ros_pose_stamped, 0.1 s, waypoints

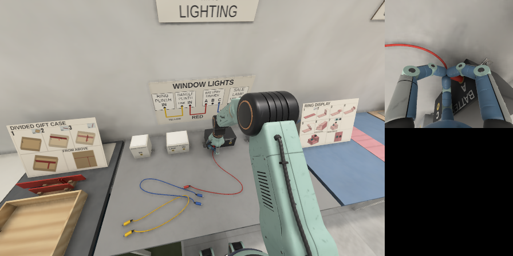R 546 -27 30, 8 -1 -100, 100 -3 8, 5, tips 0 -13 134, 8 0 131, -10 0 131. Base. Head -9 43. Camera 53 197 705, 72 -12 -68, -16 -99 0
pose: {position: {x: 0.5463, y: -0.0275, z: 0.0304}, orientation: {x: 0.718, y: 0.695, z: 0.026, w: 0.030}}
gripper: {position: 0.0052}
thumb: {thumb_x: 0.0000, thumb_y: -0.0133, thumb_z: 0.1336}
index: {index_x: 0.0080, index_y: -0.0004, index_z: 0.1312}
middle: {middle_x: -0.0104, middle_y: 0.0003, middle_z: 0.1312}
base: {forward: 0.0000, left: 0.0000, turn_left: 0.000}
head: {pan: -0.163, tilt: 0.749}

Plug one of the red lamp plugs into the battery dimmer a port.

pose: {position: {x: 0.5485, y: -0.0275, z: 0.0305}, orientation: {x: 0.718, y: 0.695, z: 0.027, w: 0.031}}
gripper: {position: 0.0000}
thumb: {thumb_x: 0.0000, thumb_y: -0.0080, thumb_z: 0.1306}
index: {index_x: 0.0039, index_y: 0.0021, index_z: 0.1296}
middle: {middle_x: -0.0056, middle_y: 0.0030, middle_z: 0.1295}
base: {forward: 0.0003, left: 0.0001, turn_left: -0.001}
head: {pan: -0.164, tilt: 0.748}
